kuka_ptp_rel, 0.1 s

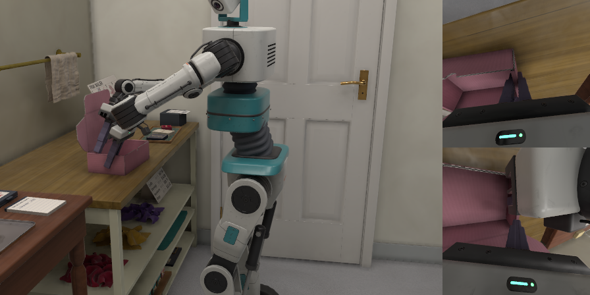R joints 56 9 -65 73 58 -65 56, 558 78 90, 24 46 -85, -2 88 47, 0. L joints 57 27 -83 99 35 -79 75, 512 86 41, 44 0 -90, -1 100 0, 10. Torso joints 389. Base. Camera -331 1634 577, 25 -93 -26, -97 -26 1

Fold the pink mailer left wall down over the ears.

L: GRIP(7.9)
